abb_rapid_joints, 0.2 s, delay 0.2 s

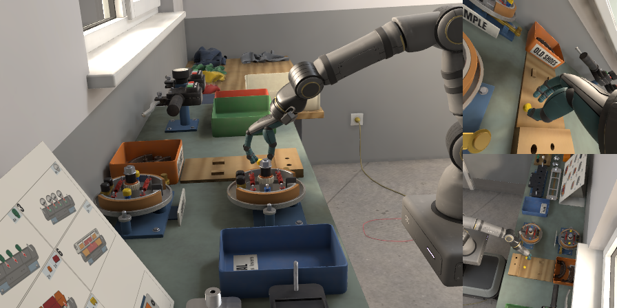R joints 16 7 15 107 -30 36 47, 524 -50 46, 1 1 -100, 88 -47 0, 23, tips 12 22 105, 20 57 105, 5 57 105. Torso joints 411. Base. Camera 569 1071 463, 2 -94 -34, -100 0 -5
MoveAbsJ [15.7,7.3,14.6,106.5,-30.0,35.8,46.5], vmax, fine, tool0;
g_MoveTo 22.9;
Set_thumb [12.1,21.6,104.6];
Set_index [20.3,57.1,105.4];
Set_middle [4.8,57.0,104.9];
Set_torso [410.6];
Set_base [0.0,0.0,0.0];

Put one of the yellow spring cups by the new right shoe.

MoveAbsJ [15.2,8.0,14.2,107.0,-32.1,35.7,49.2], vmax, fine, tool0;
g_MoveTo 23.7;
Set_thumb [12.2,21.3,104.6];
Set_index [20.3,56.9,105.3];
Set_middle [4.8,57.1,104.9];
